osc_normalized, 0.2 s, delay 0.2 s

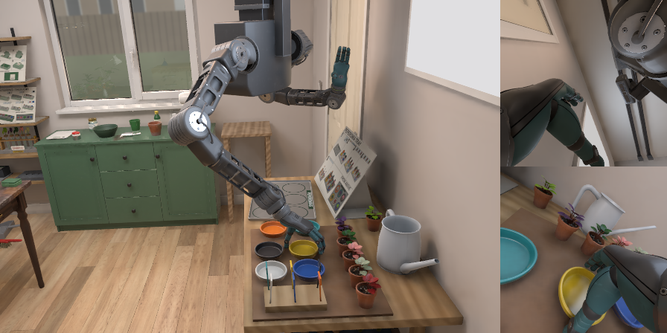R 349 -302 933, 8 2 -100, 96 25 9, 96, tips 15 -15 121, 21 108 123, 4 110 123, -12 109 120. L 234 227 1481, 34 -84 42, -1 -45 -89, 96, tips 15 12 123, 21 -106 124, 4 -106 125, -13 -107 122. Base. Camera 893 -1374 1688, -54 77 -36, 83 56 -4

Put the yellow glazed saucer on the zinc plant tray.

[0.000, 0.000, 0.000, 0.000, 0.000, 0.000, -0.85, 0.000, 0.056, 0.016, 0.000, -0.056, 0.007, 0.000, -0.055, 0.006, 0.000, -0.058, 0.004, 0.000, 0.000, 0.000, 0.000, 0.000, 0.000, -1.00, 0.000, 0.000, 0.000, 0.000, 0.000, 0.000, 0.000, 0.000, 0.000, 0.000, 0.000, 0.000, 0.000, 0.000, 0.000]
